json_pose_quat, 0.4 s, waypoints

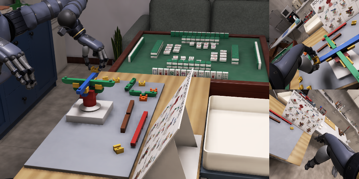R 424 -334 329, 0 0 -100, 100 0 0, 96, tips 15 -12 123, 21 106 124, 4 106 125, -13 107 122, -28 104 102. L 459 173 184, 4 -2 -100, -100 -5 -4, 28, tips 15 -25 124, 24 -68 126, 7 -68 125, -10 -43 56, -22 -42 51. Camera 1033 -1199 743, -26 87 -41, 96 28 -2
{"right": {"position": [0.424, -0.334, 0.329], "rotation": [0.000, 0.707, 0.707, 0.000], "gripper": 0.096, "thumb": [0.015, -0.012, 0.123], "index": [0.021, 0.106, 0.124], "middle": [0.004, 0.106, 0.125], "ring": [-0.013, 0.107, 0.122], "little": [-0.028, 0.104, 0.102]}, "left": {"position": [0.459, 0.173, 0.184], "rotation": [0.008, -0.725, 0.689, -0.022], "gripper": 0.028, "thumb": [0.015, -0.025, 0.124], "index": [0.024, -0.068, 0.126], "middle": [0.007, -0.068, 0.125], "ring": [-0.010, -0.043, 0.056], "little": [-0.022, -0.042, 0.051]}}

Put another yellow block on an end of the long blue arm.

{"left": {"position": [0.471, 0.179, 0.208], "rotation": [0.008, -0.727, 0.686, -0.021], "gripper": 0.045, "thumb": [0.015, -0.016, 0.124], "index": [0.024, -0.077, 0.126], "middle": [0.007, -0.077, 0.125], "ring": [-0.010, -0.040, 0.059], "little": [-0.021, -0.039, 0.054]}}
